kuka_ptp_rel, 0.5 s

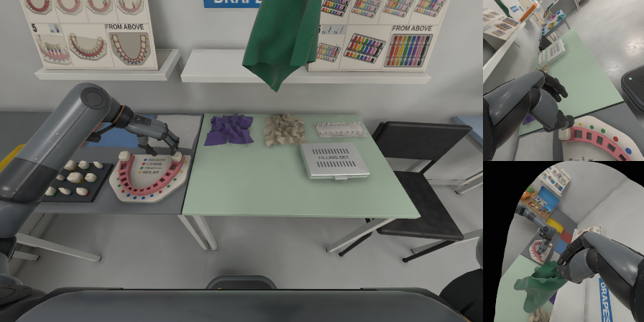R joints 136 37 -69 23 135 -115 -38, 521 -87 1516, 0 0 -100, 9 100 0, 0, tips 17 42 122, 24 56 124, 6 55 123, -14 43 57. L joints 19 59 -8 112 94 -85 -44, 507 259 981, 0 -1 -100, -20 98 0, 41, tips 16 -18 123, 26 -75 124, 6 -75 124, -13 -40 67. Torso joints 673. Base. Head 0 52. Camera 126 0 1420, 61 0 -79, 0 -100 0

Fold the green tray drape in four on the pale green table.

R: PTP_REL {A1 0.01, A2 -0.31, A3 0.24, A4 -0.55, A5 -0.33, A6 -0.20, A7 -0.18}
L: PTP_REL {A1 0.06, A2 -0.03, A3 -0.05, A4 -0.06, A5 -0.02, A6 -0.01, A7 -0.01}
